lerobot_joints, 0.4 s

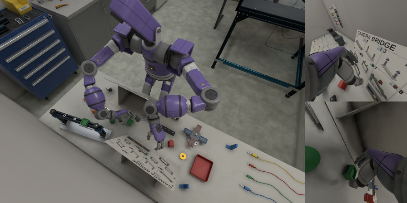R joints 105 18 -124 70 -24 65 7, 415 19 40, 1 64 -77, -100 3 1, 57, tips 15 11 124, 24 83 125, 6 83 125, -10 40 66. L joints 118 57 -102 119 51 -97 140, 515 280 222, 31 -10 -95, -30 -95 0, 54, tips 15 -12 124, 24 -81 125, 6 -81 125, -10 -40 66. Torso joints 461. Base. Camera 725 393 1063, -45 -25 -85, -50 87 1
{"right_j1.pos": 104.7, "right_j2.pos": 17.8, "right_j3.pos": -124.4, "right_j4.pos": 70.4, "right_j5.pos": -23.9, "right_j6.pos": 65.2, "right_j7.pos": 7.3, "right_grip.pos": 60, "right_thumb_x.pos": 15.0, "right_thumb_y.pos": 10.9, "right_thumb_z.pos": 123.8, "right_index_x.pos": 23.6, "right_index_y.pos": 83.1, "right_index_z.pos": 125.1, "right_middle_x.pos": 6.4, "right_middle_y.pos": 83.2, "right_middle_z.pos": 125.1, "right_ring_x.pos": -10.3, "right_ring_y.pos": 40.3, "right_ring_z.pos": 66.1, "left_j1.pos": 118.4, "left_j2.pos": 57.4, "left_j3.pos": -102.2, "left_j4.pos": 118.8, "left_j5.pos": 51.2, "left_j6.pos": -96.8, "left_j7.pos": 140.3, "left_grip.pos": 56, "left_thumb_x.pos": 14.8, "left_thumb_y.pos": -12.1, "left_thumb_z.pos": 124.4, "left_index_x.pos": 23.8, "left_index_y.pos": -81.0, "left_index_z.pos": 125.1, "left_middle_x.pos": 5.9, "left_middle_y.pos": -81.1, "left_middle_z.pos": 125.0, "left_ring_x.pos": -9.7, "left_ring_y.pos": -40.4, "left_ring_z.pos": 65.7, "t1.pos": 461.0, "forward.pos": 0.0, "left.pos": 0.0, "turn_left.pos": 0.0}

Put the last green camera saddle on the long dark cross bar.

{"right_j1.pos": 102.1, "right_j2.pos": 16.1, "right_j3.pos": -124.1, "right_j4.pos": 67.0, "right_j5.pos": -24.3, "right_j6.pos": 65.2, "right_j7.pos": 6.2, "right_grip.pos": 60, "right_thumb_x.pos": 15.0, "right_thumb_y.pos": 10.6, "right_thumb_z.pos": 123.8, "right_index_x.pos": 23.6, "right_index_y.pos": 82.9, "right_index_z.pos": 125.1, "right_middle_x.pos": 6.4, "right_middle_y.pos": 83.4, "right_middle_z.pos": 125.0, "right_ring_x.pos": -10.3, "right_ring_y.pos": 40.4, "right_ring_z.pos": 66.2, "left_j1.pos": 118.4, "left_j2.pos": 57.4, "left_j3.pos": -102.2, "left_j4.pos": 118.8, "left_j5.pos": 51.2, "left_j6.pos": -96.8, "left_j7.pos": 140.3, "left_grip.pos": 56, "left_thumb_x.pos": 14.8, "left_thumb_y.pos": -12.4, "left_thumb_z.pos": 124.3, "left_index_x.pos": 23.8, "left_index_y.pos": -80.8, "left_index_z.pos": 125.1, "left_middle_x.pos": 6.0, "left_middle_y.pos": -80.9, "left_middle_z.pos": 125.0, "left_ring_x.pos": -9.7, "left_ring_y.pos": -40.4, "left_ring_z.pos": 65.8, "t1.pos": 461.1, "forward.pos": 0.0, "left.pos": 0.0, "turn_left.pos": 0.0}
